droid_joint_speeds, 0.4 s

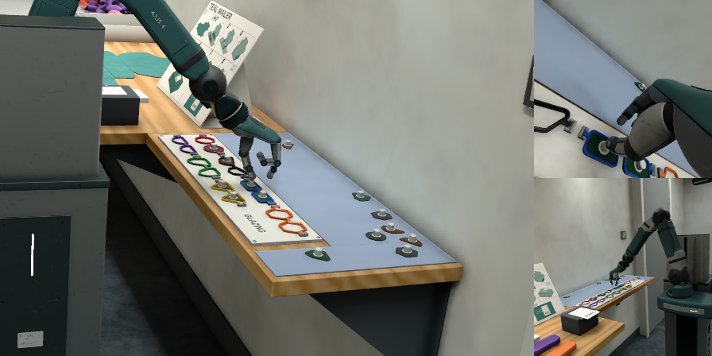R joints 98 11 128 -1 1, 8 -493 36, 0 -10 -99, -15 -98 10, 11, tips 14 29 123, 15 66 125, 6 44 74. Torso joints 485. Base. Camera -1652 192 653, 87 -37 -33, -35 -93 11

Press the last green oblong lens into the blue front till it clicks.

[0.00, -0.02, 0.00, 0.02, 0.00, 0.86, 0.003, -0.004, 0.003, 0.000, 0.000, 0.000, 0.000, 0.000, 0.000, -0.001, 0.000, 0.000, 0.000]
